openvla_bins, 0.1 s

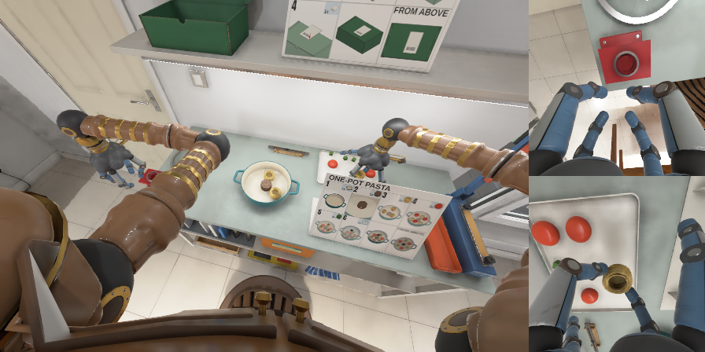R 465 -14 907, -3 54 84, -89 37 -27, 52, tips 0 -36 179, 131 0 169, 0 36 179, -135 0 167. L -573 6 795, 0 59 81, 93 -29 21, 54, tips 0 37 179, 36 0 179, 0 -36 179, -36 0 179. Base. Camera 819, 0 -58 -81

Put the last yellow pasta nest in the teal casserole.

122 127 127 128 126 125 48 128 128 128 128 128 128 128 128 128 128 128 128 128 128 128 128 128 128 71 128 128 128 128 128 128 128 128 128 128 128 128 128 128 128
